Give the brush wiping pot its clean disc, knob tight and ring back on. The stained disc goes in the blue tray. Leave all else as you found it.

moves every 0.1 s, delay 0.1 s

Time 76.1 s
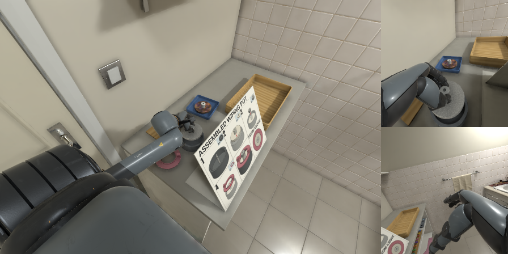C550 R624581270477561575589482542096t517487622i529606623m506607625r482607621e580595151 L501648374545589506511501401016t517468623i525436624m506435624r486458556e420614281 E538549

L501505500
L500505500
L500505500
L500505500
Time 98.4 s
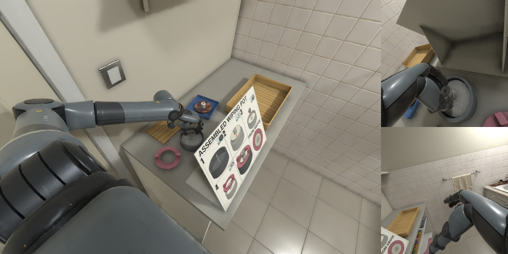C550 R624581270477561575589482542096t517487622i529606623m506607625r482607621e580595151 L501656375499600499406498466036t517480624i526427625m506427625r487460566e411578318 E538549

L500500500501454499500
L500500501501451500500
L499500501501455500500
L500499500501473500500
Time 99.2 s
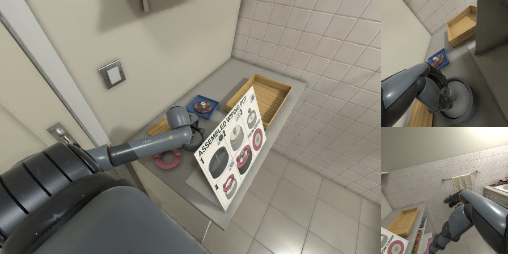C550 R624581270477562575589482542096t517487622i529606623m506607625r482607621e580595151 L501656375500600500469500405036t517480624i526427625m506427625r487460566e418604301 E538549

L500501500t500496500i500504500m500504500
L500503500500501500500t500495500i500505500m500505500
L499502500500502500500t500495500i500505500m500505500
L499501500500506500500t500495500i500504500m500504500
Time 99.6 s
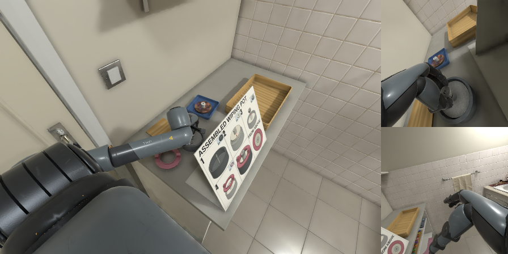C550 R624581270477561575589482542096t517487622i529606623m506607625r482607621e580595151 L501656375500600500469500405030t517477624i526430625m506430625r487460566e418605301 E538549

L500500500500524500500t500492498i500504499m500503499r500500499
L500500500500541500500t501481494i499509497m500508496r500500497
L500500500500547500500t502473491i499512496m500511495
L500500501499545500500t502477492i499511497r500500497
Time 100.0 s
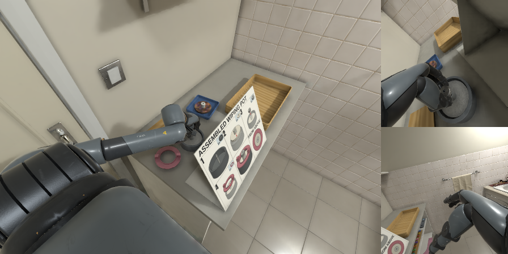C550 R624581270477561575589482542096t517487622i529606623m506607625r482607621e580595151 L501657375499600500433500426023t517473623i525433624m506433624r487460564e411591309 E538549

L500500502499542500500t503476492i499512497m500512496r500500497
L499500502500539500500m500511496e508466528
L499499502500538500500t502478493i499511497m500510497r500500497
L500500502500542500500t501480494i499510497m500509497
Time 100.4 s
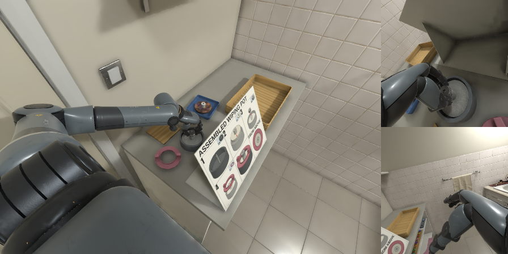C550 R624581270477561575589482542096t517487622i529606623m506607625r482607621e580595151 L501657375499600501402499478023t518473623i525433624m506434624r487460561e413576321 E538549

L501500502500545500500t501483495i499509497m500508497r500499497
L501499502499549500500t500484496i499509498m500507498
L501499502499551500500t500485496i499508498r500499498
L502500502500552500500r500499499
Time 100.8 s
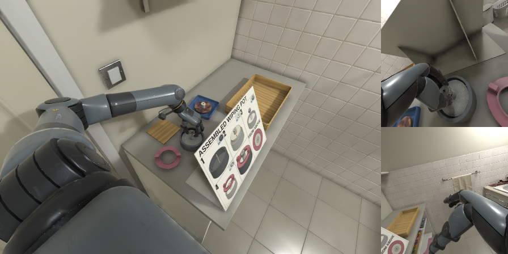C550 R624581270477561575589482542096t517487622i529606623m506607625r482607621e580596151 L501656375499600501406499535023t518473623i525433624m506434624r487459558e422580326 E538549

L502500501500552501500t500486496r500499499
L502499501500552501500r500499499
L502499501500552501500
L502499500500537501500
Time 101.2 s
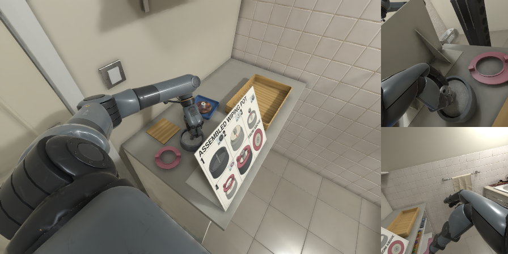C550 R624581270477562575589482542096t517487622i529606623m506607625r482607621e580595151 L501656375500600501457500590023t518473623i525433624m506434624r486458557e441584334 E538549

L502499500500517501500
hold
hold
Lt500488497i499507498m500506498
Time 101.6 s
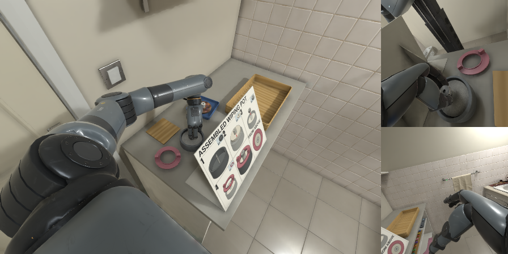C550 R624581270477562575589482542096t517487622i529606623m506607625r482607621e580595151 L501656375500600500490500599023t518473623i525433624m506434624r486457556e449583336 E538549

L501498500t500495499i500503499m500503499
L501498500500498500500t500501500i500499500m500499500
L501498500500493500500
L501499500500476500500t500501500i500499500m500498500
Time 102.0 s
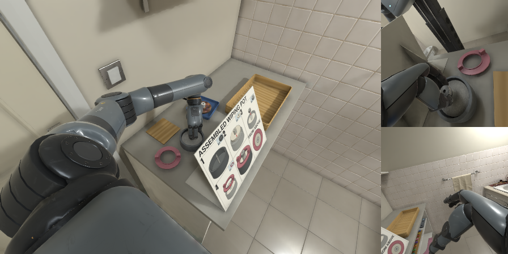C550 R624581270477562575589482542096t517487622i529606623m506607625r482607621e580595151 L502656375500600500487500599026t518475623i526431625m506432625r486457556e449583336 E538549

L500500500500459500500t500502500i500498500m500498500e466498492
L498500500500450500500t500503500i500497500m500496500
L498500500500448499500t500504500i500497500
L498500499500448499500t500503500m500497500r500501502
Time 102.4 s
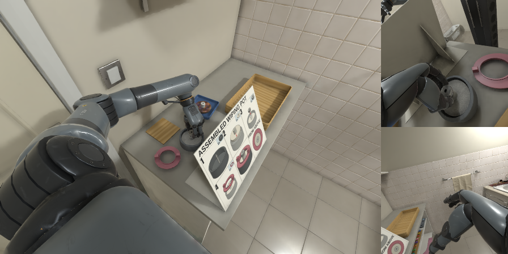C550 R624581270477561575589482542096t517487622i529606623m506607625r482607621e580595151 L502656375499600500426499568033t518478623i526428625m506429625r486457556e432582331 E538549

L499500499500449499500r500501505
L499500499500451499500t499500500r500501505
L499500499500453499500r500501506e468481484
L499500499501457499500r500501505e475486485
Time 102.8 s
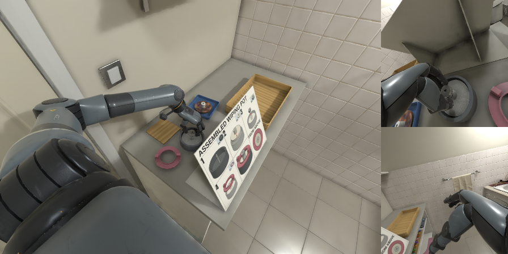C550 R624581270477561575589482542096t517487622i529606623m506607625r482607621e580595151 L501656375499600500400499510036t517479623i526427625m506427625r487459561e419579324 E538549

L500500498501460499500r500501504e481503481
L501500497500461499500
L502500498500460499500r500500501e493536471
L501500499501457499500r500500501
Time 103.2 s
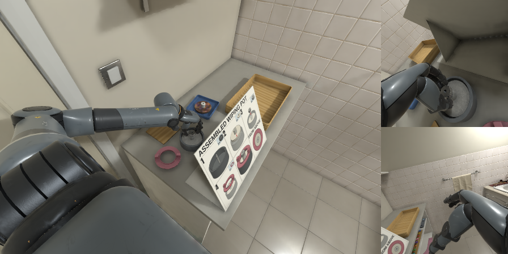C550 R624581270477561575589482542096t517487622i529606623m506607625r482607621e580595151 L501655375499600499413499452035t517479623i526427625m506427625r487460566e410579317 E538549

L499501500501452500500
L499500500501450500500
L500500500501463500500
L500500500501484501500
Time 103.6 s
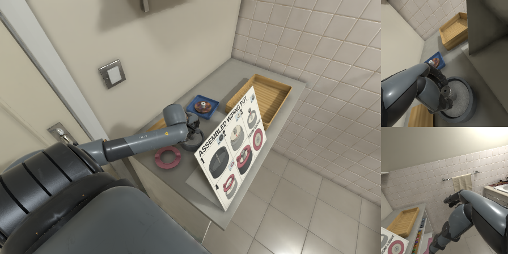C550 R624581270477562575589482542096t517487622i529606623m506607625r482607621e580595151 L501655375501600499462499407035t517479623i526427625m506427625r487460567e415600304 E538549

L500501500501496501500
hold
hold
L500501500t500499500i500501500m500501500
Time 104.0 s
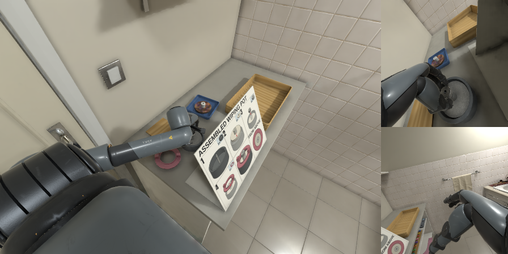C550 R624581270477562575589482542096t517487622i529606623m506607625r482607621e580595151 L501656375500600500470500405035t517479623i526427625m506427625r487460567e418604301 E538549

L500503500t500495500i500505500m500505500
L500502500500502500500
L499501500500507500500t500496500i500505500m500505500
L500500500500524500500i500501500m500501500
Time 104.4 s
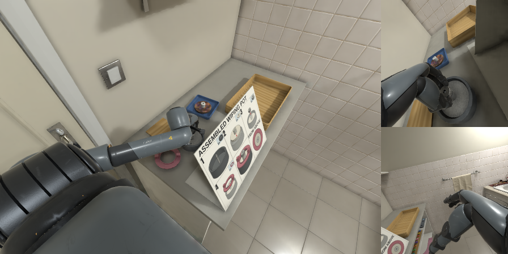C550 R624581270477561575589482542096t517487622i529606623m506607625r482607621e580595151 L501656375500600500465500406027t517476624i525432625m506432625r487460567e417603302 E538549

L500500500500541501500t501484496i499507498m500507497r500500498
L500500500500547500500t503471490i499514496m500513495r500500497
L500500500499545500500t503469488i499515495m500514494
L500500501499542500500t503471489i499515495m500514494r500500497
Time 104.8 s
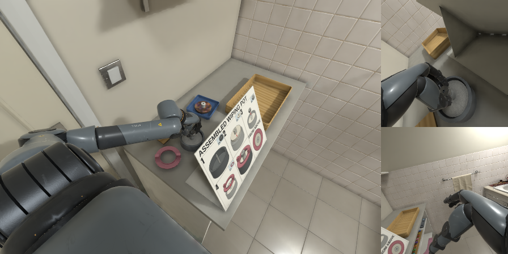C550 R624581270477561575589482542096t517487622i529606623m506607625r482607621e580595151 L502657375499600500421499438023t517473623i525433624m506433624r487460564e411590309 E538549

L499500502500539500500t503474491i499514496m500514495r500500497
L499499503500538500500t503477493i499512497m500511496r500500497
L499500503500541500500t503480494i499510498m500510497r500500497
L500500502499546500500t501484495i499509498m500508498r500500497
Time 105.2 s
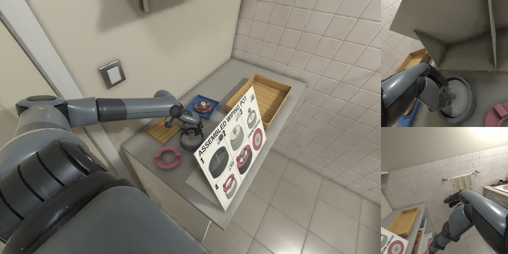C550 R624581270477561575589482542096t517487622i529606623m506607625r482607621e580595152 L501656375498600501400499493023t517473623i525433624m506434624r487460561e413575322 E538549

L501500502499549500500t500487496i499507498m500506498
L502500502499551500500t500489497i499507498r500499498
L502500501500552500500
L502499501500552501500t500487497i499508498r500499499
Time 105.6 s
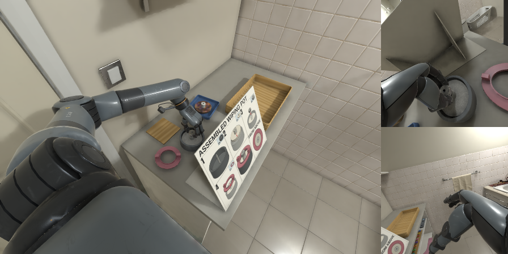C550 R624581270477562575589482542096t517487622i529606623m506607625r482607621e580595151 L501656375500600500421500561023t518473623i525433624m506433624r487459558e427581329 E538549

L502499501500552501500t500485496i499509498m500507498r500499499
L501500500500552501500t500484496m500508498r500499499
L501499500500537501500r500499499
L502499500500517501500t500485496
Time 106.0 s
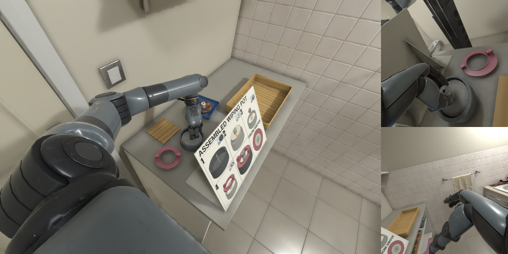C550 R624581270477562575589482542096t517487622i529606623m506607625r482607621e580595151 L501656375501600500482500598023t517473623i525433624m506434624r487458557e445583335 E538549

Lt500486496i499508498m500507497
Lt500487496i499507498
Lt500489497i500506498m500505498
Lt500495499i500503499m500503499
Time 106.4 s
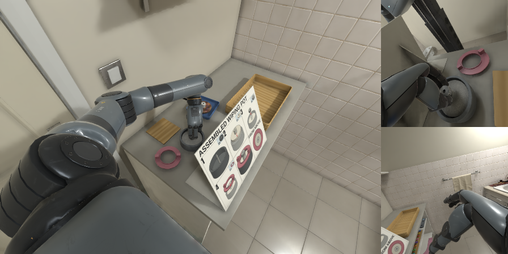C550 R624581270477562575589482542096t517487622i529606623m506607625r482607621e580595151 L502656375500600500490500599024t517473623i525433624m506434624r486457556e449583336 E538549

L501498500t500500501i500500501m500500501
L501498500500499500500t500501500i500499500m500499500
L501499500500496500500t500501500i500499500m500498500
L501500500500482500500t500502499i500498499m500498499
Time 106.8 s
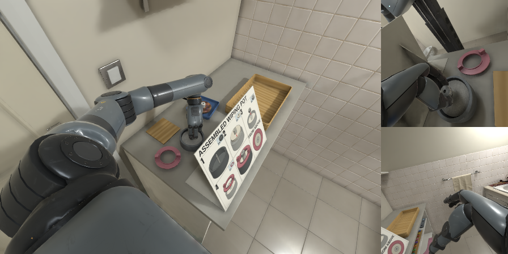C550 R624581270477561575589482542096t517487622i529606623m506607625r482607621e580595151 L502656375500600500488500599027t517475624i525431625m506432625r486457556e449583336 E538549

L500500500500463500500t500503500i500496500m500496500e471498493
L499500500500452500500t500504500i500496500m500496500r500501504
L498499500500449499500t500503500r500501505
L498499500500448499500i500499500r500501505
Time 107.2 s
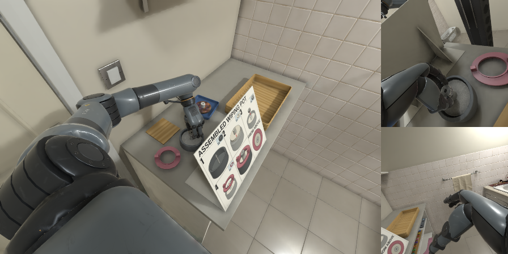C550 R624581270477561575589482542096t517487622i529606623m506607625r482607621e580595151 L502656375499600501438499578035t517479623i526427625m506428625r487458558e438583333 E538549

L499500500500448499500r500501506e455488480
L500500499500450499500r500501505
L499500499500453499500r500501504
L499500499501456499500
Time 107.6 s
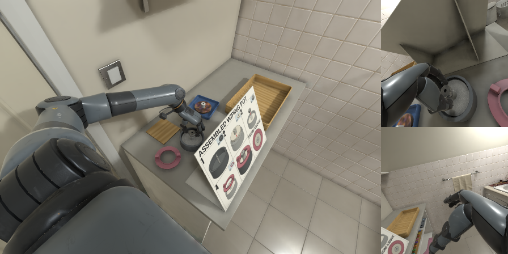C550 R624581270477561575589482542096t517487622i529606623m506607625r482607621e580596151 L501656375498600500401498515036t517480623i526427625m506427625r487460565e420578326 E538549

L500500498500458499500e478502480
L502500497500460498500e484529470
L501500498501459499500
L500500499501456500500
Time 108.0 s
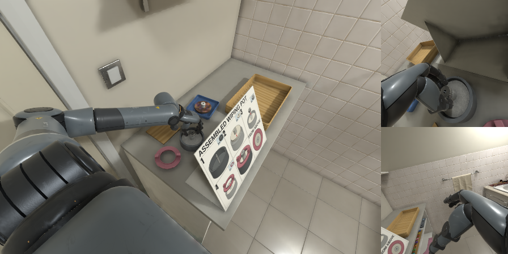C550 R624581270477561575589482542096t517487622i529606623m506607625r482607621e580595151 L501656375499600499415499448036t517480623i526427625m506427625r487460566e410584314 E538549

L500500500501453500500
L500500500501450500500
L500500500502460500500
L500500500502479500500
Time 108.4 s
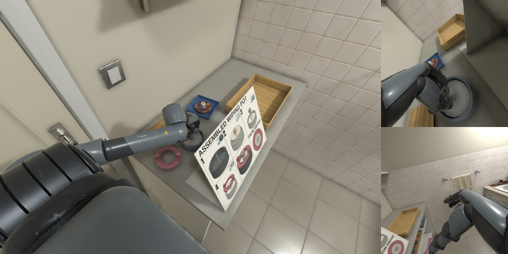C550 R624581270477562575589482542096t517487622i529606623m506607625r482607621e580595151 L501656375500600499460499408036t517480623i526427625m506427625r487460566e415600304 E538549

hold
hold
L500500500
Lt500496500i500505500m500505500
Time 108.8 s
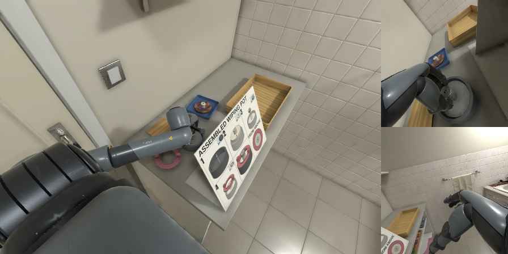C550 R624581270477562575589482542096t517487622i529606623m506607625r482607621e580595151 L501656375500600500470500405036t517480623i526427625m506427625r487460566e418605301 E538549

L501501500
L500502500500501500500t500496500i500505500m500505500
L500501500500502500500t500497500i500504500m500503500
L499500500500514500500t500498500i500501500
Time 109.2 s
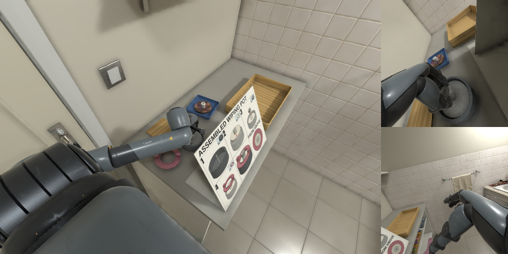C550 R624581270477561575589482542096t517487622i529606623m506607625r482607621e580595151 L501656375500600501469500405027t517476623i525432625m506433625r487460566e418605301 E538549

L500500500500534501500t501484496i499508498m500507497r500500498
L500501500499546501500t503471490i499514495m500514494r500500497
L500501500499547500500t503469489i499515495m500515494
L500500500499545499500t503472490r500500497
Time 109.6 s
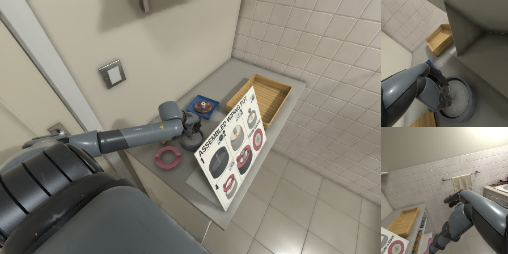C550 R624581270477561575589482542096t517487622i529606623m506607625r482607621e580595151 L502657375499600500421499439022t517473623i525434624m506435624r487460564e411588311 E538549

L499500501500542500500t503474491i499513496m500513495r500500497e504460531
L499500502500540500500t503476492i499512497m500512496r500500497
L499500502500541500500t502480494i499510498m500509497r500500497
L500500502499545500500t501482495i499509498m500508497
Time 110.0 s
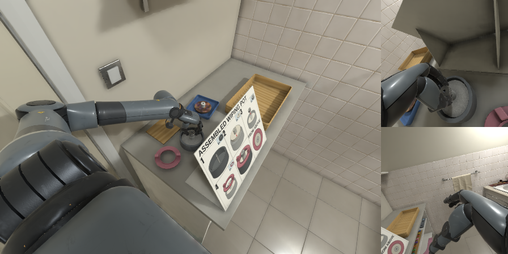C550 R624581270477561575589482542096t517487622i529606623m506607625r482607621e580595152 L501656375499600501400499496023t518473623i525433624m506435624r487460560e414577322 E538549

L500500502499548500500t500486497i499508498m500507498r500499497
L501500502499551500500t500488497i499507498m500506498
L501500501500552500500t500490497i500506498m500505498
L501500501500552501500t500491498i500506499r500499499
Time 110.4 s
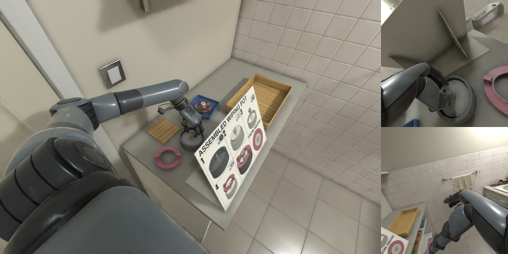C550 R624581270477561575589482542096t517487622i529606623m506607625r482607621e580595151 L502656375500600500417500556023t518473623i525433625m506434624r487459558e425582328 E538549

L501500501500552501500
L501500501500552501500t500486497i499508498m500507498r500498499
L501500500500542501500t500485496
L501500500500523501500t500486497
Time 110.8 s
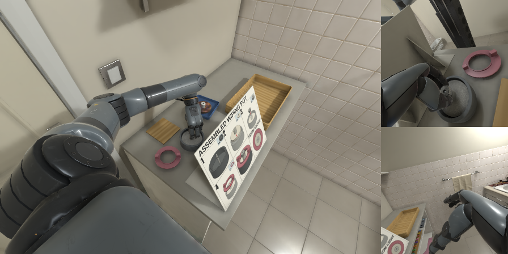C550 R624581270477562575589482542096t517487622i529606623m506607625r482607621e580595151 L502656375500600500477500597023t518474623i525433625m506434624r486457556e444584335 E538549

Lt500487497
Lt500488497
Lt500489497i500507498m500506498
Lt500494499i500504499m500503499
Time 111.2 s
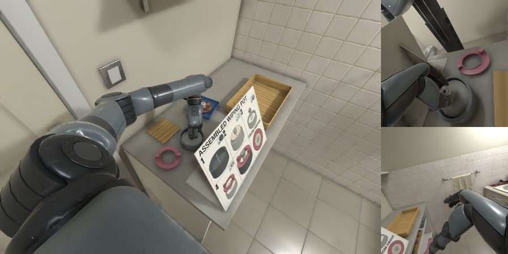C550 R624581270477562575589482542096t517487622i529606623m506607625r482607621e580595151 L502656375500600500489500599024t517474623i525433624m506434624r486457556e449584336 E538549

L501499500t500499500i500501500m500501500
Lt500501500i500499500m500499500
L501499501500498500500t500501500i500498500m500498500
L501499501500487500500t500502500i500498500m500498500
L500500500500468500500t500502500i500498500m500497500e475498494
L499500500500454500500t500504500i500496500m500495500r500501503
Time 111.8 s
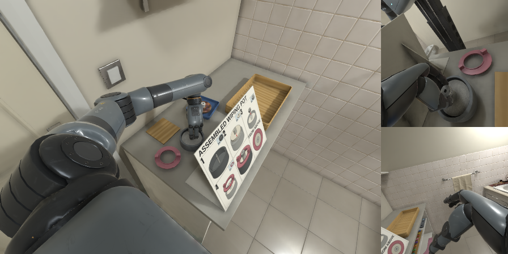C550 R624581270477561575589482542096t517487622i529606623m506607625r482607621e580595151 L502656375500600500475499597029t517476624i526430625m506432625r486457556e444583335 E538549

L498500500500449499500i500497500r500501505
L497500500500448499500r500501505
L498500500500448499500r500501505
L500500499500450499500r500501505e458486480
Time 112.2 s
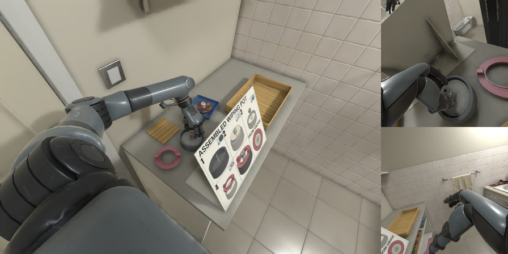C550 R624581270477561575589482542096t517487622i529606623m506607625r482607621e580595151 L502656375499600500421499562036t517479624i526427625m506427625r487458561e430583329 E538549

L500500499500453499500r500501504
L499500499501455499500r500501503
L499500498501457499500e476497481
L500500497500460498500e482514476
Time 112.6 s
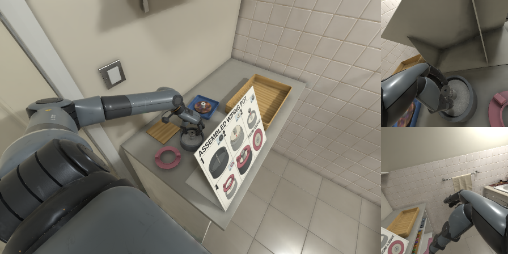C550 R624581270477561575589482542096t517487622i529606623m506607625r482607621e580595151 L501656376498600500400498495036t517480624i526427625m506427625r487459566e415577322 E538549

L501500498500460498500
L501500499501457499500
L501500499501454500500
L500500500501452500500t499500500
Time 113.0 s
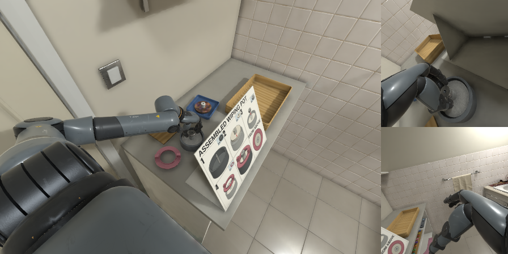C550 R624581270477562575589482542096t517487622i529606623m506607625r482607621e580595151 L501656375500600499427499432036t517480624i526427625m506427625r487460567e411592308 E538549

L500500501501455500500
L500500500501473501500
L500500500501491501500
hold
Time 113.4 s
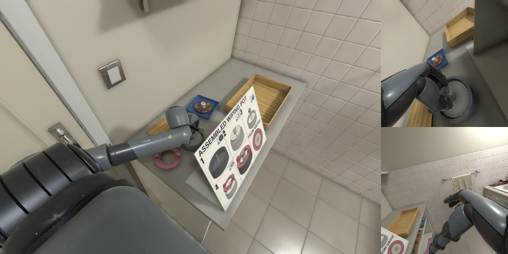C550 R624581270477561575589482542096t517487622i529606623m506607625r482607621e580595151 L501656375500600500468500405036t517480624i526427625m506427625r487460567e417604301 E538549

hold
hold
L500500500t500499500i500502500m500502500
L500501500t500495500i499506500m500505500
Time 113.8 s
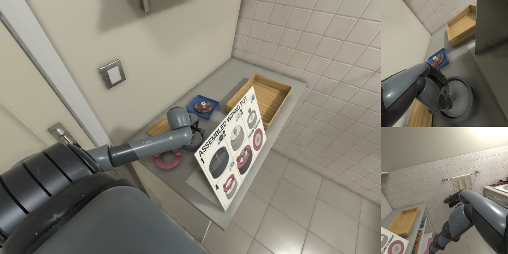C550 R624581270477562575589482542096t517487622i529606623m506607625r482607621e580595151 L501656375500600500469500405036t516480624i526427625m506427625r487460567e418604301 E538549

L500501500500501500500m500505500
L500501500500506500500t500495500i500505500m500505500
L500501500500524500500i500503499m500502499
L500500500500541500500t501488497i499507498m500505498r500500498
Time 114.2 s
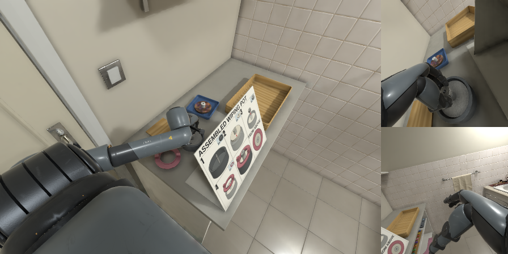C550 R624581270477561575589482542096t517487622i529606623m506607625r482607621e580595151 L501656375500600500465500406027t517476624i525432625m506432625r487460567e417604301 E538549

L499500500500547500500t502480494i499510497m500509496r500500497
L499500500500545500500t502478493i499511497m500510496
L499500501500542500500t502477492i499513496m500512496r500500497
L499500502499539500500r500500497e509466529
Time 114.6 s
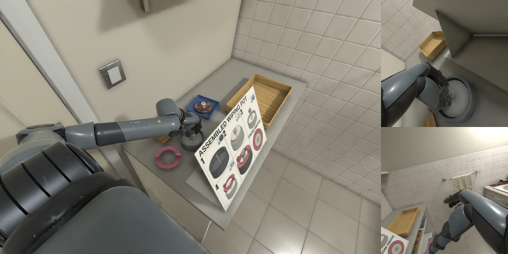C550 R624581270477561575589482542096t517487622i529606623m506607625r482607621e580595151 L502657375499600500416500445023t517473623i525433624m506433624r487460564e410585313 E538549

L499500503499538500500t502479494i499512497m500511497r500500497
L499500503500541500500t502480494m500509497r500500497
L500499502500545500500t501482495i499510497m500508497
L501500502500548500500t501485496i499509498m500507498r500499497
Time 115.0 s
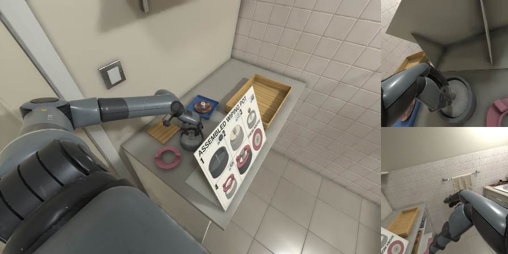C550 R624581270477561575589482542096t517487622i529606623m506607625r482607621e580596152 L501657375499600501400499501023t517473623i525433625m506434624r487460560e415577323 E538549

L501500502500551500500t500487497i499508498m500506498
L501499501500552501500t500488497
L502500501500553501500r500499499
L502500501499553501500t500489497i499507498m500505498
